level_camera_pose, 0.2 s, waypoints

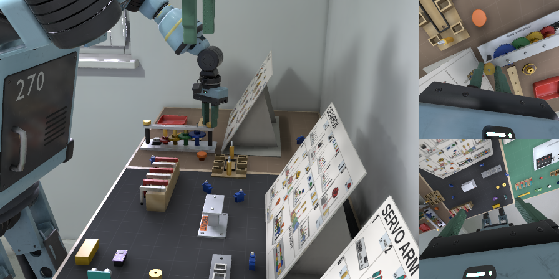R -16 122 857, 0 100 0, -24 0 -97, 110. L 4 507 1523, 0 100 1, -74 0 67, 25. Base. Camera 600, 0 35 94, 100 0 0
R496530464500600500476500403110 L501627631500600501426500567025 B500500500

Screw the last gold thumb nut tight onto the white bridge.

L501627631499600500426499568040
